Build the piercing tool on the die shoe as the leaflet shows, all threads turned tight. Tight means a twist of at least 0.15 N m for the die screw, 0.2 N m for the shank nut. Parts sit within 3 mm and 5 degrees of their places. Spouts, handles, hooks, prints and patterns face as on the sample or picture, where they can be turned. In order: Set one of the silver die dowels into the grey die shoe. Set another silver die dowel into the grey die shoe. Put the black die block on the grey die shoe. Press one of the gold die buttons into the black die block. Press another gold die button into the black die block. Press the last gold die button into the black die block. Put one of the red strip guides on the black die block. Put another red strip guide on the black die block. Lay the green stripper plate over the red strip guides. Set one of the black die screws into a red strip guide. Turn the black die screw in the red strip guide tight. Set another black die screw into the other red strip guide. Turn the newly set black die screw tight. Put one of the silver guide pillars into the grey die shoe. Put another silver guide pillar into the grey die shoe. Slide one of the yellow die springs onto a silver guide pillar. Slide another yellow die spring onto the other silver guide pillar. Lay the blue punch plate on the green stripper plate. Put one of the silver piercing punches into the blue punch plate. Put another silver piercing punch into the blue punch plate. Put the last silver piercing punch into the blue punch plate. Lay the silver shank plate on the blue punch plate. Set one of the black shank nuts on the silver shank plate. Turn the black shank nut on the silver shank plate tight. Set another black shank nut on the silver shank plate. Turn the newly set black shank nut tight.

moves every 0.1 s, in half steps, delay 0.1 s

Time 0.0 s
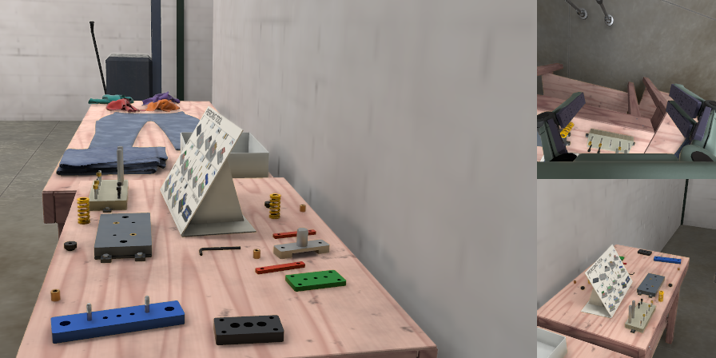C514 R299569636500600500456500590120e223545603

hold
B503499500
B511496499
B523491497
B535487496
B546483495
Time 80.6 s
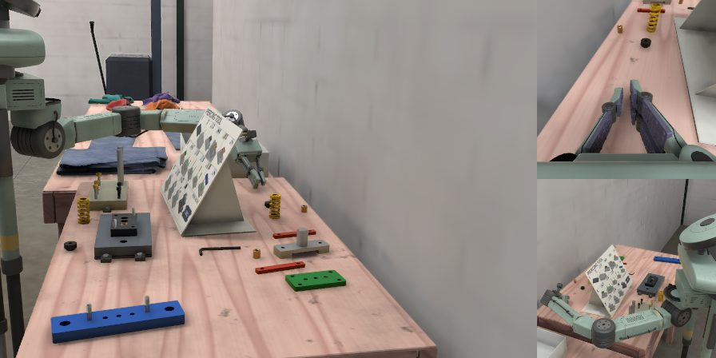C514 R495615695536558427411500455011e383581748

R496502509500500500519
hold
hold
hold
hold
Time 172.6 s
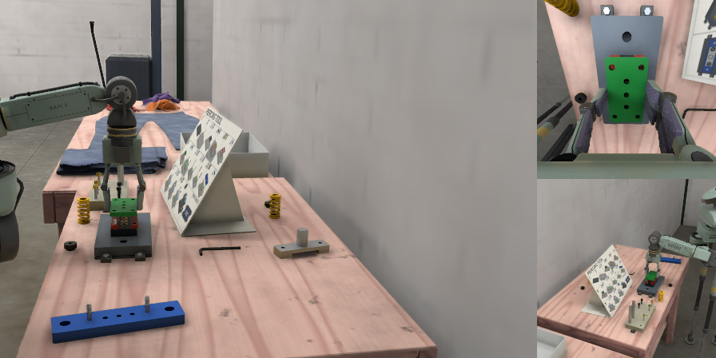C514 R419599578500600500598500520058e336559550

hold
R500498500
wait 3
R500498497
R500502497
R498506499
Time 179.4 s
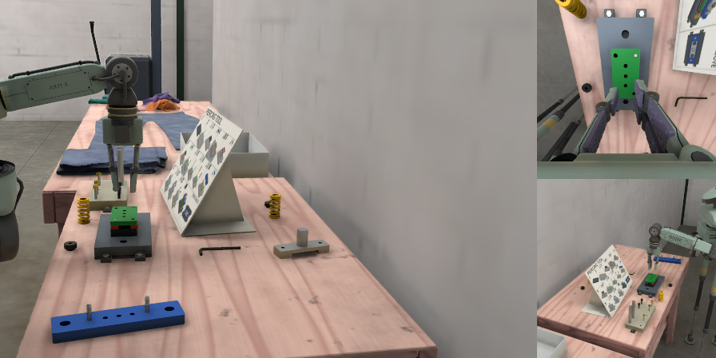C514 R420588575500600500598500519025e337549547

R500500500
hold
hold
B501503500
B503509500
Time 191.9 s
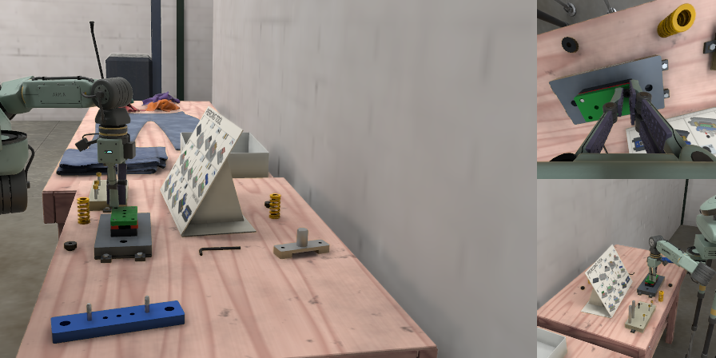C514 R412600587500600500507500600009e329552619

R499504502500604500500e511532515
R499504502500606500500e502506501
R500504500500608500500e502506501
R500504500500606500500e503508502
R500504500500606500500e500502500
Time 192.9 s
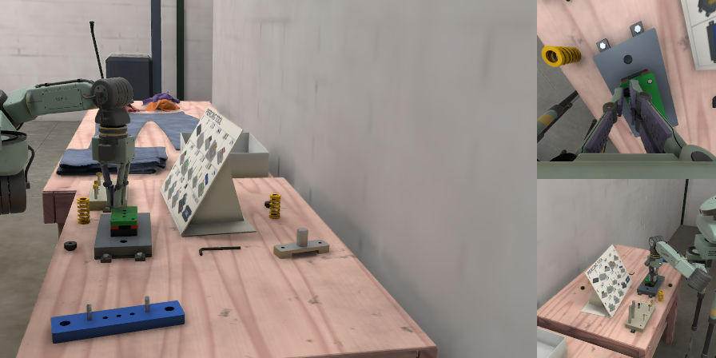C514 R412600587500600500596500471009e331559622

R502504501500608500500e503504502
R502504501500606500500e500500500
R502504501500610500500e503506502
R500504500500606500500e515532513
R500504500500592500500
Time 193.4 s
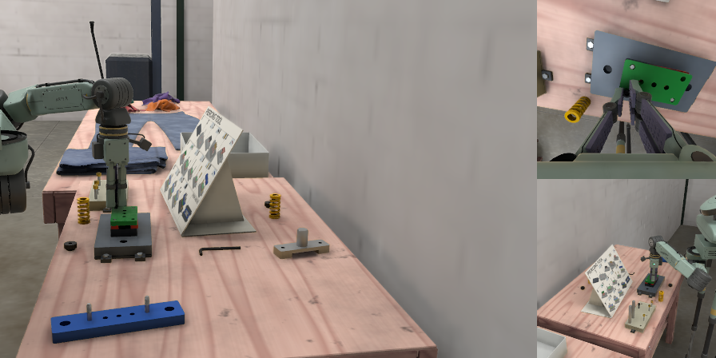C514 R412600587500600500541500409009e331559623

R500506500500576500500e523546519
R500506500500544500500
hold
hold
hold
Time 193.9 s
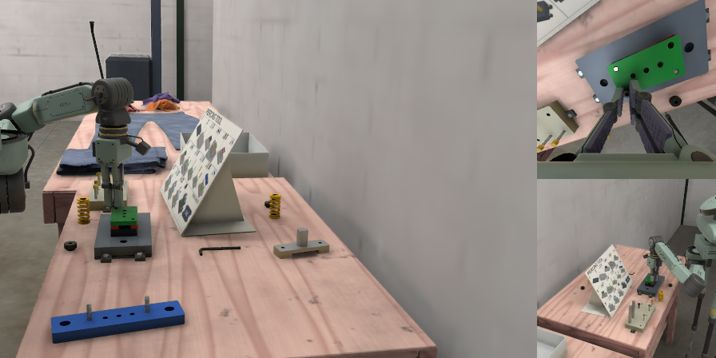C514 R412600587500600500479500402009e335567626

R500500500
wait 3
R500502500500496500509
R500504500500490500500
R500506500500468500500
R500504500500442500500e480466486
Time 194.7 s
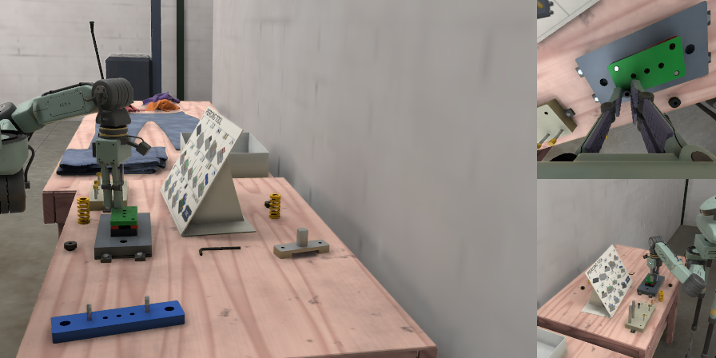C514 R412601587500600500484500401017e335567626

R500500500500416500500e473442476
R498498499500398500500
R498500499500388500500e471432465
R498500499500386500500
R500500500500384500500e485460477
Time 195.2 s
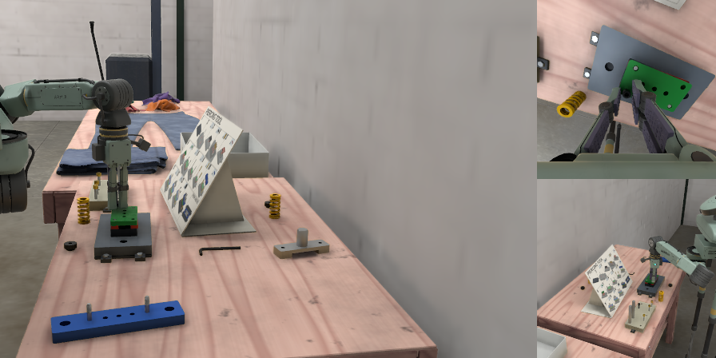C514 R412601587500600500563500422018e329554620

R500500500500388500500e495494497
R500502500500388500500e498506503
R500500500500388500500e498500499
R500500500500386500500e498494496
R500500500500384500500e500500500
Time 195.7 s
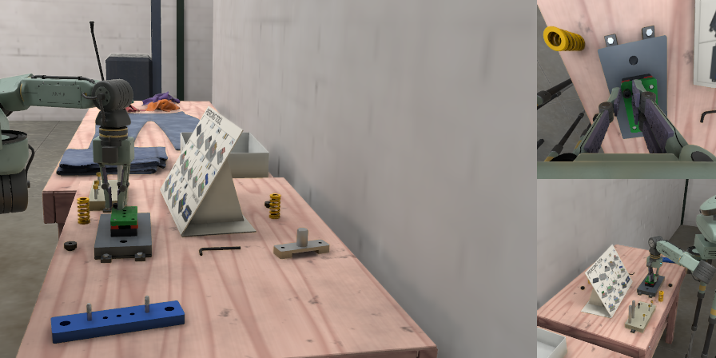C514 R412601587500600500599500511018e327549617

R501500498500384500500e500504503
R501500498500386500500e500500500
R500500500500386500500e501494496
R500500500500386500500e500500500
R500500500500386500500e502502501
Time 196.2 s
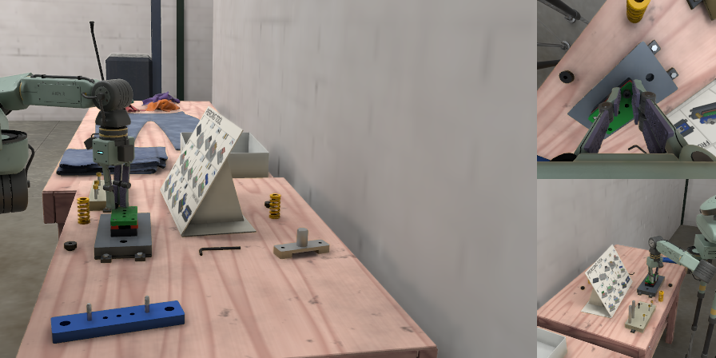C514 R412601587500600500552500586018e327548617

R503500500500386500500e500498500
R503500500500386500500e500494497
R500500500500386500500e503500500
R499500502500388500500e499504502
R500502500500388500500e503510507
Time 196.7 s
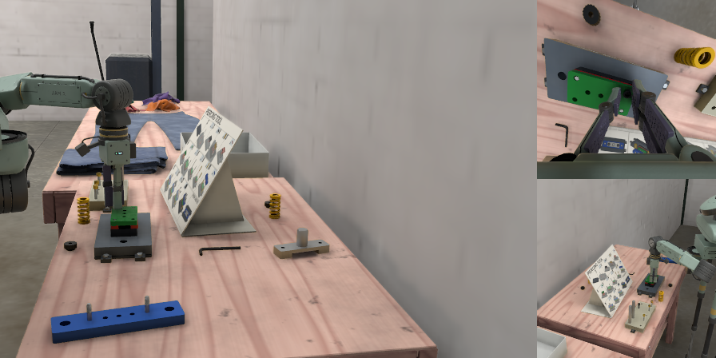C514 R412601587500600500446500584018e327548617

R502502501500384500500e502504504
R502500501500386500500e502500501
R500500500500386500500e502502501
R500500500500386500500e502504501
R500500500500386500500e497490493
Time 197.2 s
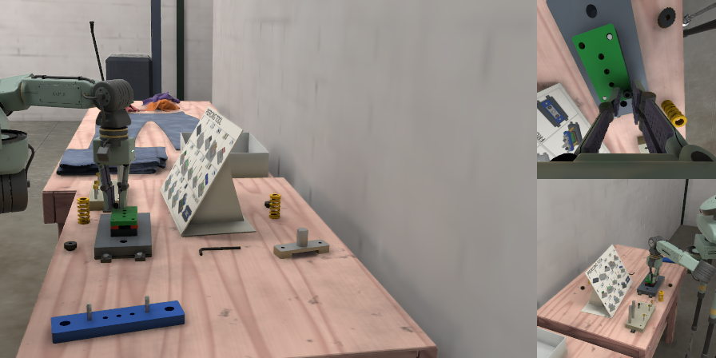C514 R412601587500600500400500497018e327549617

R499500502500390500490e492474484
R499500502500400500500e494486491
R499500502500424500500e500502500
R500500500500466500500
R500500500500512500500
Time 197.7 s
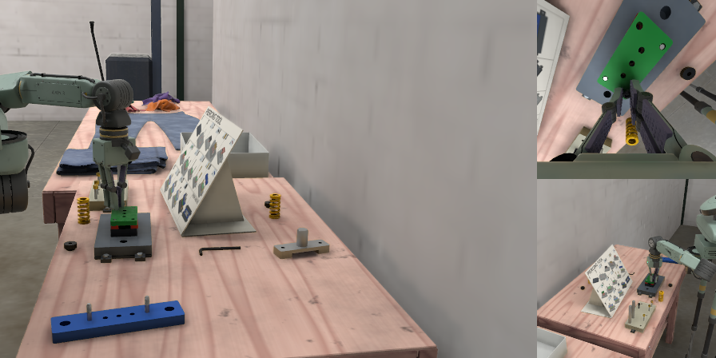C514 R412601587500600500432500427011e327547616

R501500498500560500496e507526517
R501500498500592500500
R501500498500606500500e520556531
R501500498500610500500e521556529
R501500498500612500500e510528514
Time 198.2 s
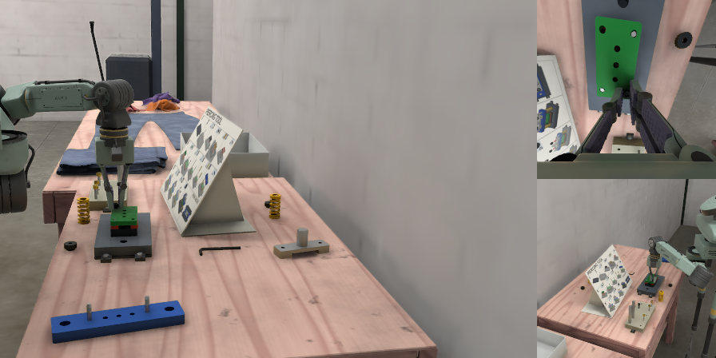C514 R412601587500600500402500479010e330555621

R501500498500612500500e502508504
R500500500500608500500e497498498
R500500500500610500500e495494497
R498500499500608500500e502504501
R498500499500608500500e503506502
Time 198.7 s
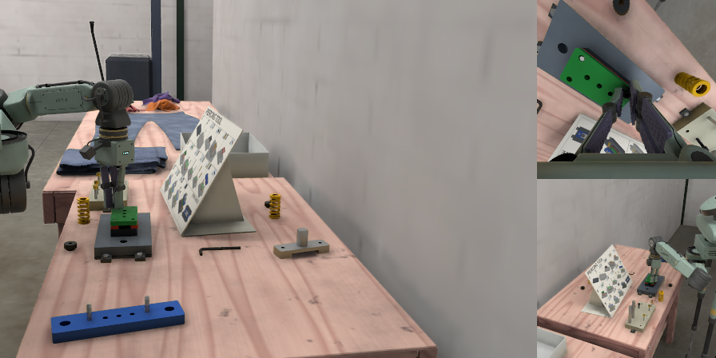C514 R412602587500600501429500570010e331558622

R498500499499608502500e498496499
R500500500499610502500e498490496
R500500500500608500500e503506502
R500500500500608500500e500506503
R500500500500610500500e500500500
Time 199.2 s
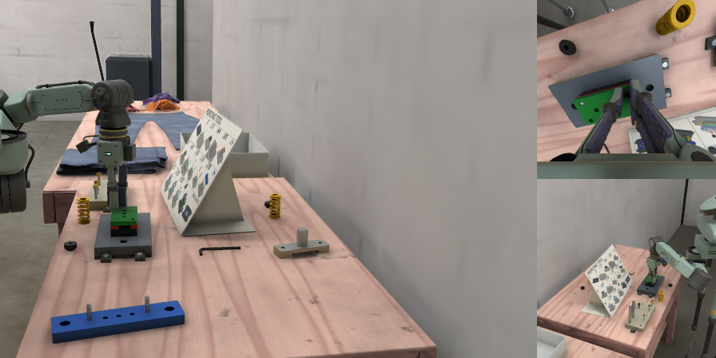C514 R412602587500600500517500598010e331559622

R500500500500610500500e496498499
R500502500500608500500e498498499
R500502500500608500500e494496498
R499502502500608500500e499506502
R499502502500608500500e503508502
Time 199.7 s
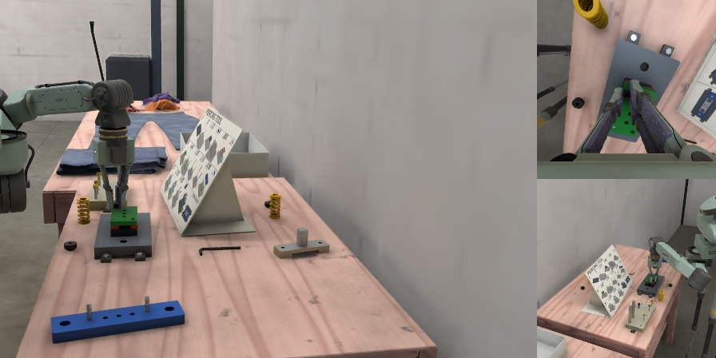C514 R412602587500600500591500541010e331558622

R500502500500610500500e500500500
R500502500500612500500e498492496
R500502500500608500500e502504501
R502502501500608500500e503506502
R502502501500610500500e500500500
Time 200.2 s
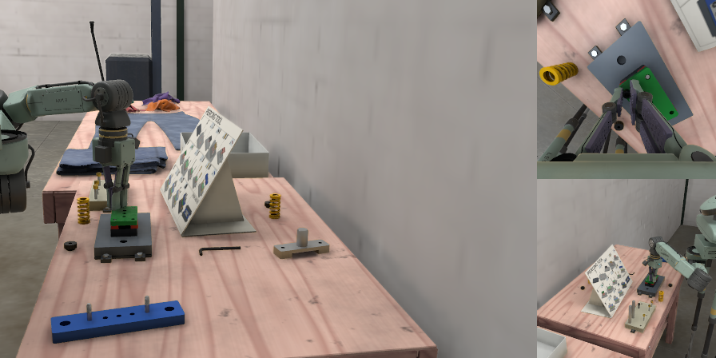C514 R412602587500600500585500448010e331559622

R502502501500610500500e500498500
R502502501500610500500e502502501
R502502501500606500500e512524511
R502502501500594500500
R502502501500574500500e523540516
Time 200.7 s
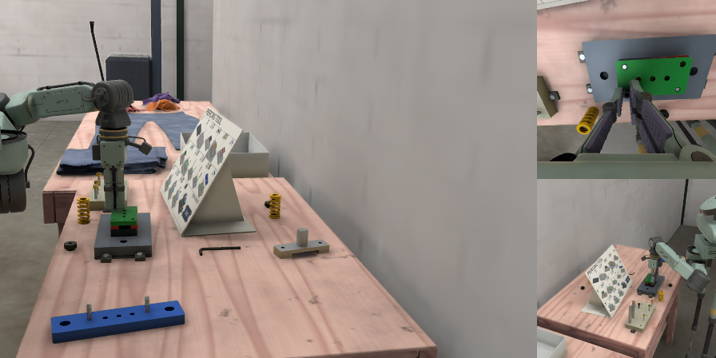C514 R412602587500600500506500400010e332561623

R500502500500544500500
R500502500500516500500
hold
hold
R500502500500496500510
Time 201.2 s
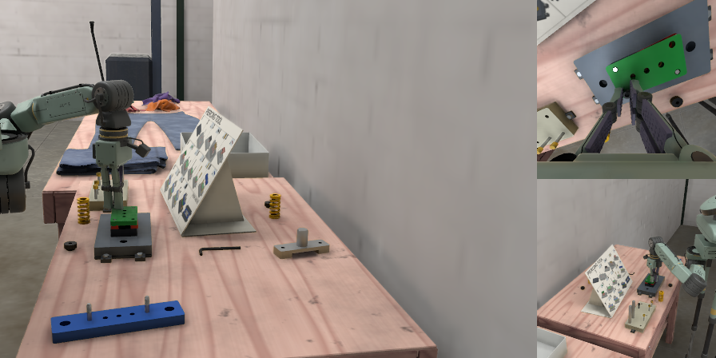C514 R412602587500600500479500402010e334566626

R500502500500488500507
R500500500500466500500
R500498500500442500500e483464486
R500500500500418500500e475446477
R500500500500396500500e470434469
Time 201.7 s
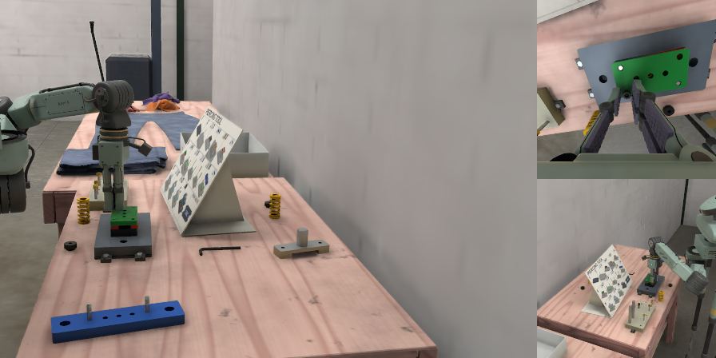C514 R412602587500600500509500400017e333563624

R498500499500390500500e471432465
R498498499500388500500
R500498500500386500500e486464478
R500500500500384500500e496494495
R500500500500386500500e504514508
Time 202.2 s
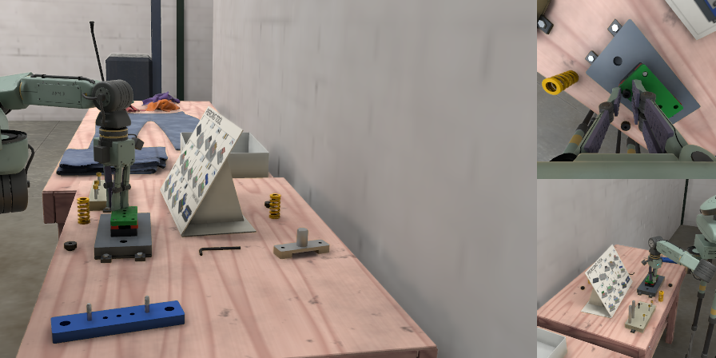C514 R412602587500600500583500444017e327548617

R500500500500388500500e503512507
R500500500500386500500e499502502
R500500500500388500500e500496497
R501500498500384500500e500500500
R501500498500384500500e502502501
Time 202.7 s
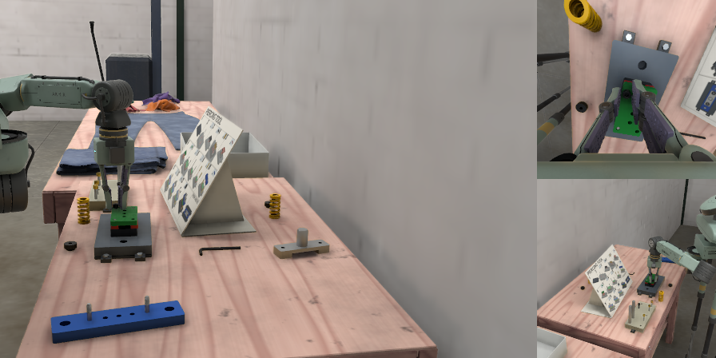C514 R412602587500600500587500550017e327549617

R500500500500388500500e501498498
R500500500500388500500e500496497
R500500500500388500500e502502501
R500500500500384500500e502502501
R500500500500386500500e501498498
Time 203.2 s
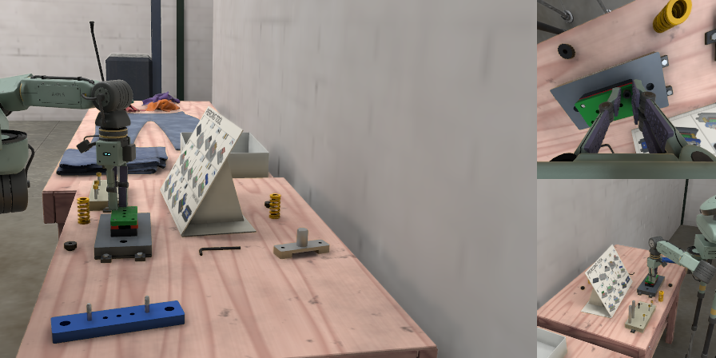C514 R412602587500600500513500599017e327549617

R500500500500388500500e500496497
R502498501500386500500e502500501
R502500501500388500500e503502502
R502500501500386500500e500498500
R500500500500386500500e500496497
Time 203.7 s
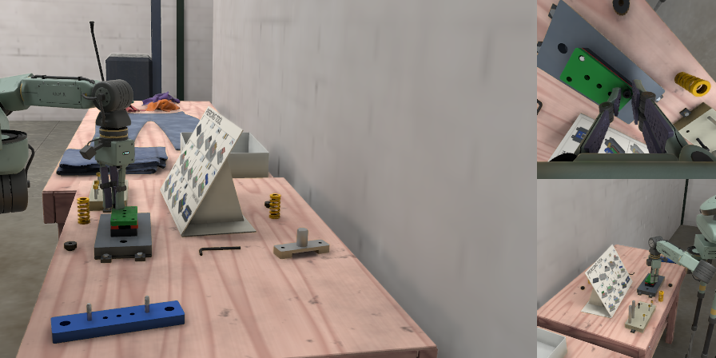C514 R412602587500600500417500556017e327549617

R500500500500386500500e500500500
R500500500500386500500e500504503
R500500500500388500500e496490495
R500500500500388500491e492474484
R499500502500400500500e495484489
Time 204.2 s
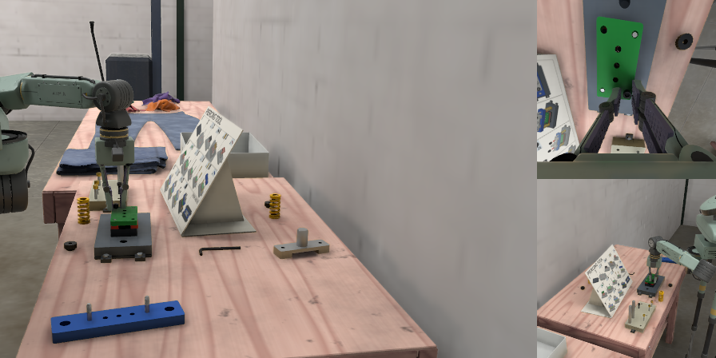C514 R412602587500600500409500459017e327548617

R499498502500422500500e498500499
R500500500500468500500
R500500500500512500500
R501500498500558500497
R501500498500590500497e514540525
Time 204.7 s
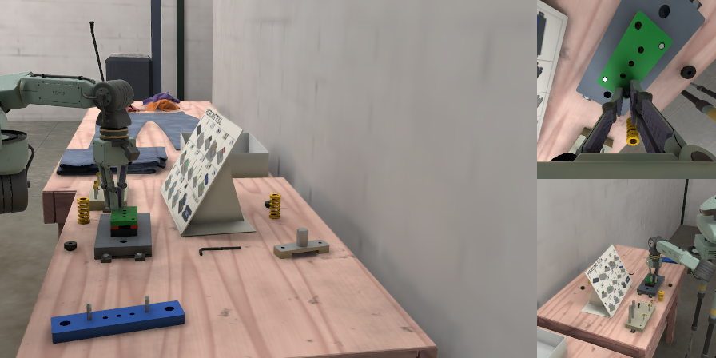C514 R412602587500600500427500432010e327547616

R501500498500606500497
R501500498498610499500e517554527
R500500500498610499500e508530513
R500500500500610500500e507516507
R498500499500608500500e502504501
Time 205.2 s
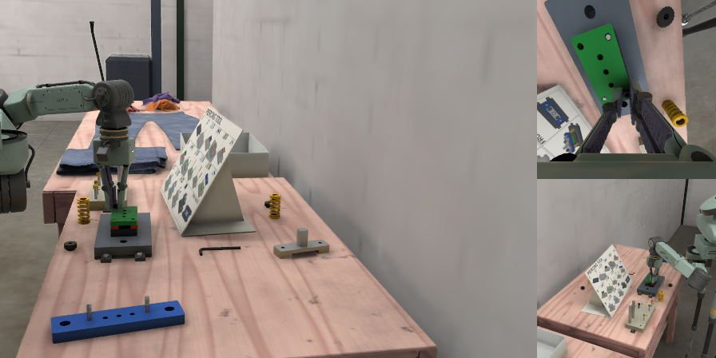C514 R412602587500600500402500519010e331558622

R498500499500608500500e498500499
R498500499500608500500e497496498
R498500499500608500500e498500499
R498500499500612500500e500502500
R500500500500610500500e500504503
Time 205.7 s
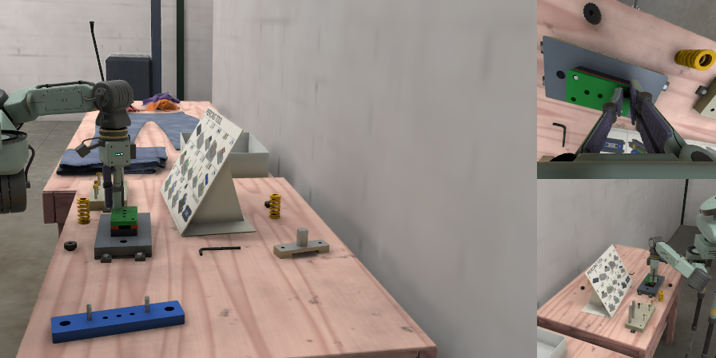C514 R412602587500600500460500592010e331558622

R500500500500610500500e500500500
R500500500500608500500e497496498
R500500500500608500500e495494497
R500500500500610500500e500506503
R500500500500610500500e502504501
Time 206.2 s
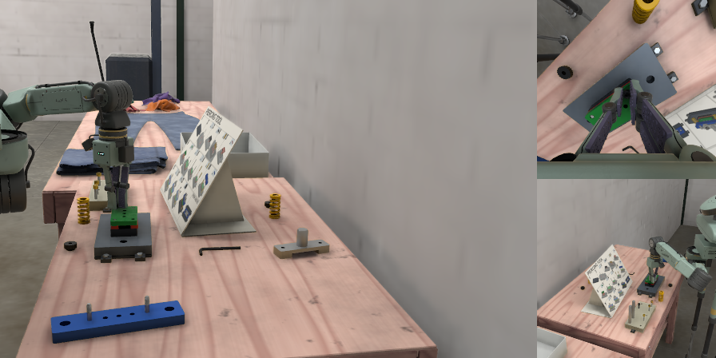C514 R412602587500600500553500585010e331558622

R500500500500610500500e501498498
R500500500500612500500e498498499
R500500500500610500500e503500500
R500500500500610500500e502502501
R500500500500608500500e503506502
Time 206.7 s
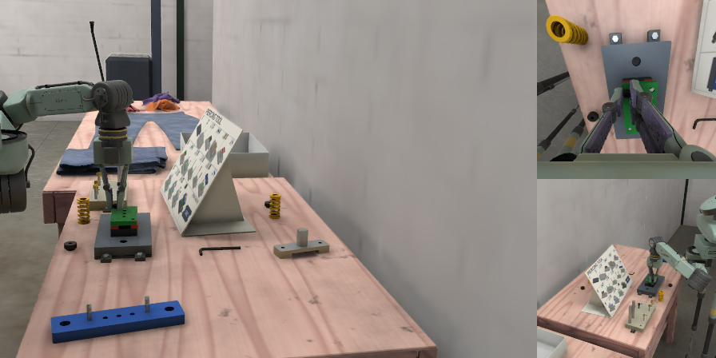C514 R412602587500600500600500503010e331559622

R500500500500608500500e503500500
R502500501500610500500e500494497
R502500501500612500500e496488495
R500500500500608500500e504502501
R500500500500608500500e506504502
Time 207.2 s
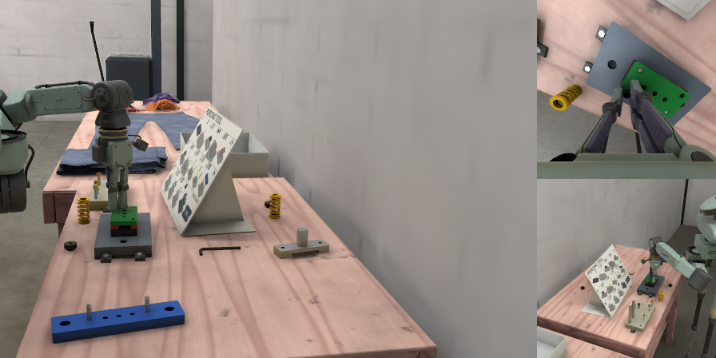C514 R412602587500600500559500419010e330558622

R500500500500606500500e511518508
R501500498500594500500
R501500498500576500500e522540518
R500500500500544500500
hold
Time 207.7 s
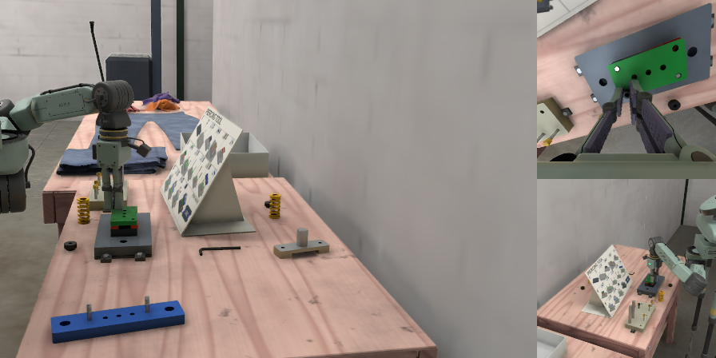C514 R412602587500600500486500401010e334565625

R500500500
hold
R500500500500500500508
R500500500500496500500
R500500500500488500500
R500500500500468500500
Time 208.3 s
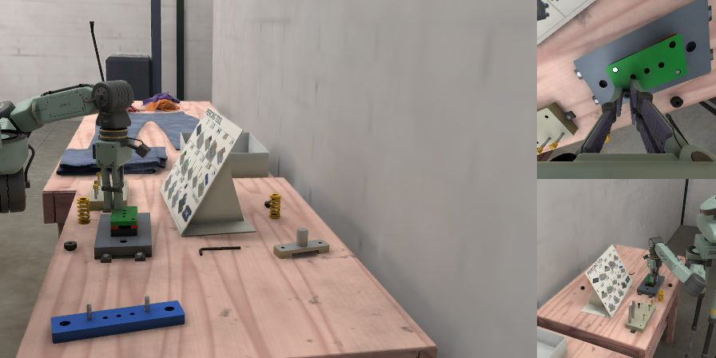C514 R412602587500600500480500402014e334566625

R500500500500444500500e484462484
R500500500500418500500
R498498499500396500500e472434467
R498500499500388500500e471428462
R500500500500384500500e479446471
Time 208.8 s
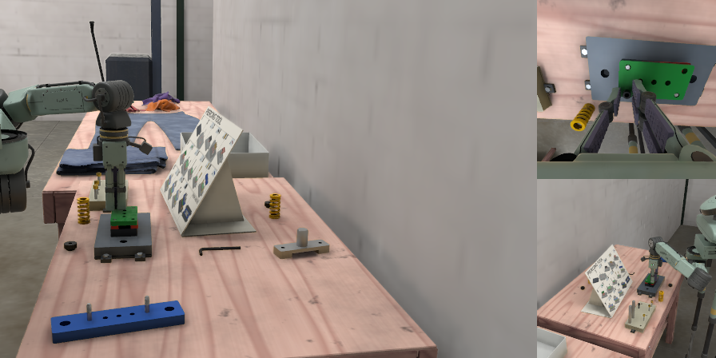C514 R412602587500600500526500403018e330556621

R500500500500388500500e490476486
R500500500500386500500e495492494
R498500499500386500500e498502499
R500498500500386500500e498506503
R500498500500386500500e500500500
